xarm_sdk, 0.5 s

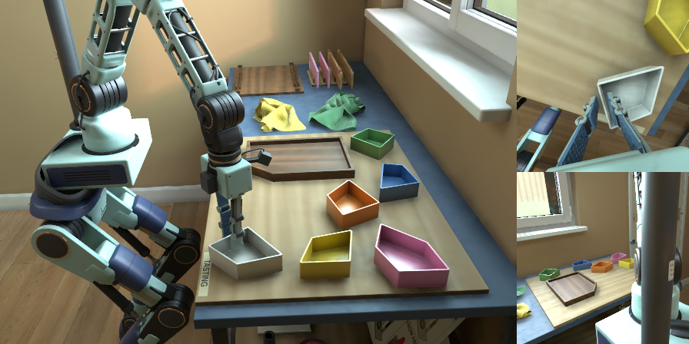R 363 -341 51, 0 0 -100, 57 -82 0, 22. Base. Camera 435 -1119 642, -1 87 -49, 100 -2 -5
arm.set_servo_cartesian([363.4, -341.2, 51.0, -179.9, 0.2, 35.0])
arm.set_gripper_position(137)
base.move(0.0, 0.0, 0.0)

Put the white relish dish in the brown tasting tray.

arm.set_servo_cartesian([363.6, -341.2, 50.8, -180.0, 0.2, 35.0])
arm.set_gripper_position(7)
base.move(-0.1, 0.0, 0.0)
